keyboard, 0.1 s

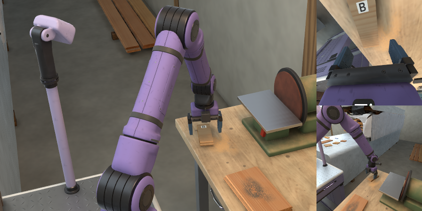R 94 1098 1603, 0 100 0, 100 0 3, 94. Camera 1162, -4 52 85, 100 7 0

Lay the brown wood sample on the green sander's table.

> f9 w10
